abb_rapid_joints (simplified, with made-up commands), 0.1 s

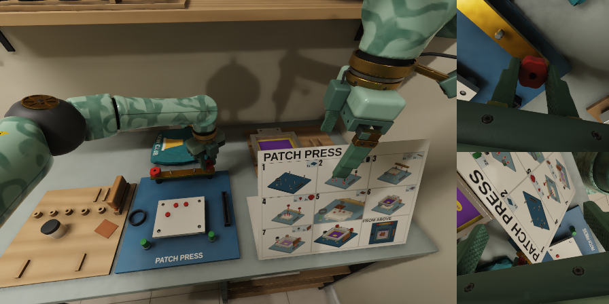R joints 128 46 -99 117 -102 113 -48, 396 -186 325, 0 0 -100, -99 17 0, 110. L joints 96 13 -108 69 120 -87 120, 558 78 86, 1 1 -100, 64 -77 0, 29. Torso joints 332. Base. Camera 150 2 550, 71 1 -71, 2 -100 0
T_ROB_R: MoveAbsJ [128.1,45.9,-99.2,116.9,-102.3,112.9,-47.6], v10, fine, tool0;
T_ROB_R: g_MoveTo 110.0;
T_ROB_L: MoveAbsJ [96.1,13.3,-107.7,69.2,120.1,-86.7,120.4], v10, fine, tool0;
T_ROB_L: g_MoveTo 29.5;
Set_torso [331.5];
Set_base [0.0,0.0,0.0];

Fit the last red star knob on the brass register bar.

T_ROB_L: MoveAbsJ [95.5,13.2,-107.8,69.1,119.5,-86.1,120.2], v40, fine, tool0;
T_ROB_L: g_MoveTo 19.6;
